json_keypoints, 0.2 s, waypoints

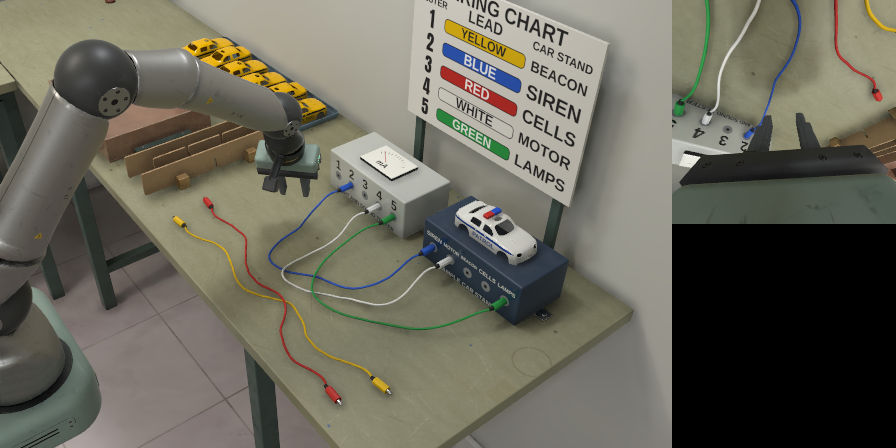R 606 48 92, 27 26 -93, -69 73 0, 34. Camera -21 -924 919, 47 63 -62, 80 -60 0
{"arm": {"points": [573.9, 17.2, 203.5, 624.9, 28.4, 92.2, 588.1, 67.3, 92.1]}}

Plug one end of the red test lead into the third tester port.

{"arm": {"points": [557.4, 40.9, 202.0, 606.3, 59.8, 90.6, 562.5, 93.2, 90.7]}}
